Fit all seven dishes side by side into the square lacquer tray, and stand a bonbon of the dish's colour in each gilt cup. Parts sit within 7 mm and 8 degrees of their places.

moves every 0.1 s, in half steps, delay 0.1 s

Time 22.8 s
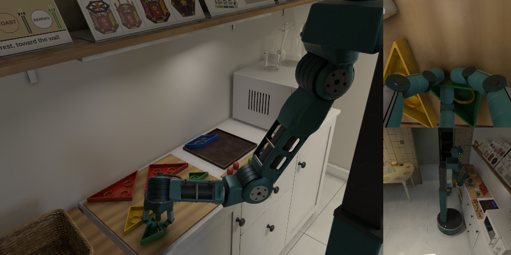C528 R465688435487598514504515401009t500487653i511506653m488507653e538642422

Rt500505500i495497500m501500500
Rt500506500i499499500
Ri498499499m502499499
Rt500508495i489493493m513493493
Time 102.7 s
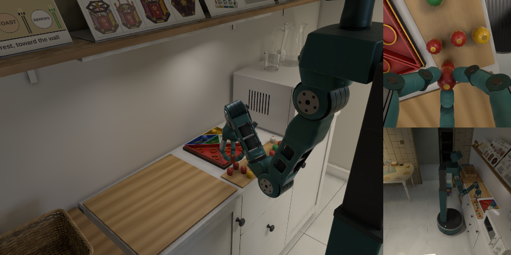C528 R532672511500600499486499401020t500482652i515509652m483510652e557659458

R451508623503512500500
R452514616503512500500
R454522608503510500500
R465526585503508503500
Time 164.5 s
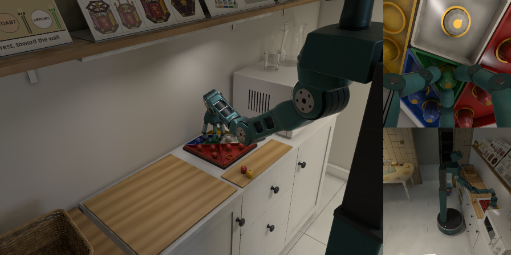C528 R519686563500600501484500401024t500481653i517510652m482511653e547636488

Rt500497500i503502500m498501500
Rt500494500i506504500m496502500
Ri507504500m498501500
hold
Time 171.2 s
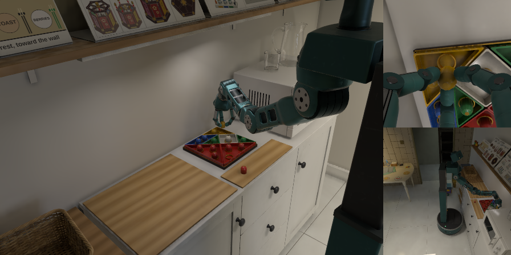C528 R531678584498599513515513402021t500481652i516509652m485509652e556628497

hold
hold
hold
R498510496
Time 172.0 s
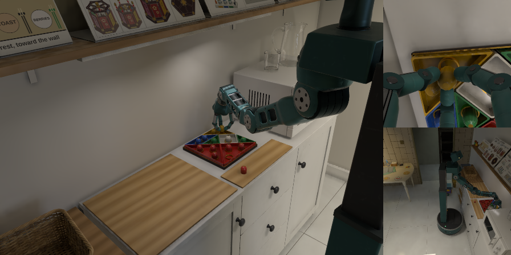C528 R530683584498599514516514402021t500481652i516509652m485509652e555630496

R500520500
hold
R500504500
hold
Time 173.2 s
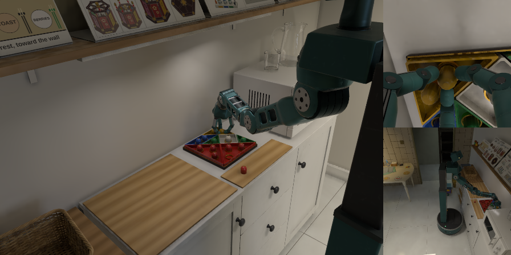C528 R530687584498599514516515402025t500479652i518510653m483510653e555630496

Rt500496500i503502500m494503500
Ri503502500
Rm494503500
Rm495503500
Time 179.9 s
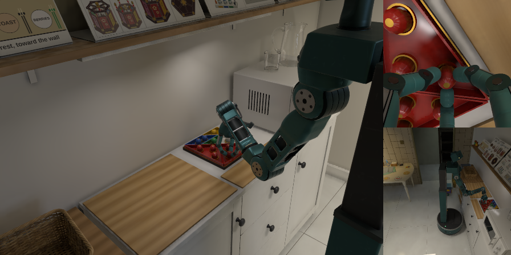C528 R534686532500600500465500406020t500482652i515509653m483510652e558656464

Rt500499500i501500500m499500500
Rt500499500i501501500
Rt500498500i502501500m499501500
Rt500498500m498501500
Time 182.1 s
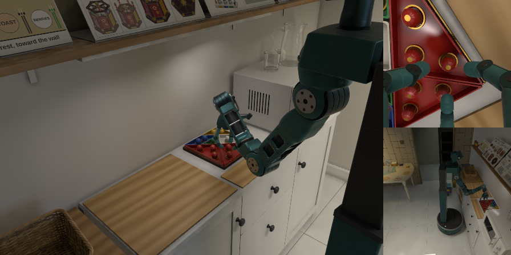C528 R532673533507600505467507406060t500461653i533519653m467519653e552653468

R476440503515492479500
R478440505515492479500
R478440505517492477500
R476442506517492477500
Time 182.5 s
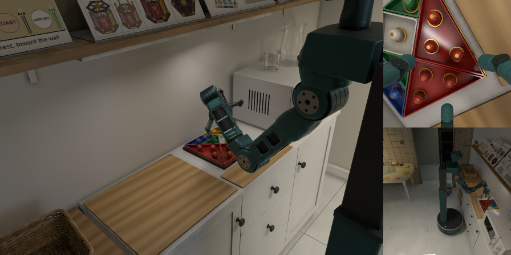C528 R528661534520597516474521406089t500447653i545526653m455526653e545650468

R475442505517492477500
R475442505518492479500
R476442503518492479500
R476442503518492479500
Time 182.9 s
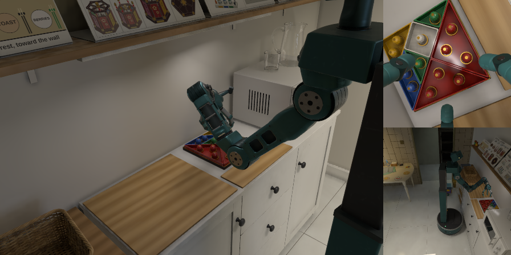C528 R523647536536588531486538409090t500447653i546527653m454527653e536645467

R475442505521492478500
R476446506520490480500
R478450505518492481500
R483462504514494486500
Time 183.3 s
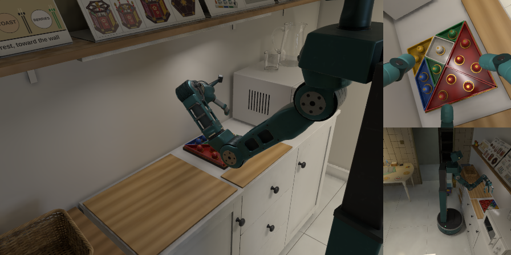C528 R518634537547576546499552415090t500447653i546527653m454527653e530642465

R490476502511496491500
R496488502
hold
hold
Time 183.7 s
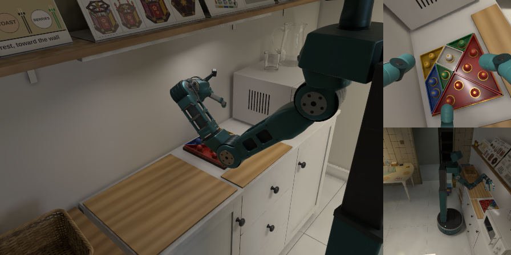C528 R516629538550570551504557418090t500447653i546527653m454527653e529642465

hold
hold
hold
hold
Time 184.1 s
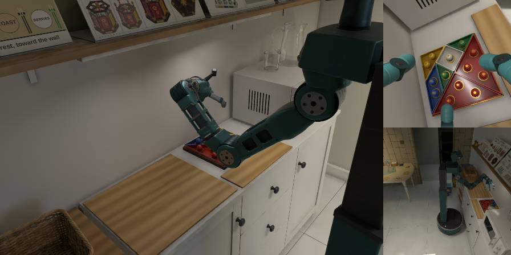C528 R516629538550570551504557418090t500447653i546527653m454527653e529642465

hold
hold
hold
hold
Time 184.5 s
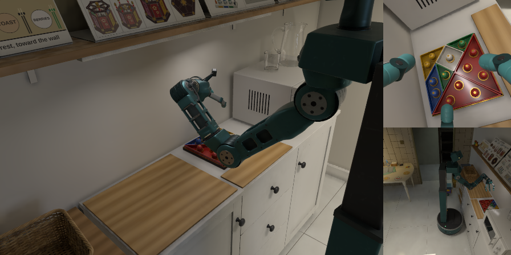C528 R516629538550570551504557418090t500447653i546527653m454527653e529642465

done
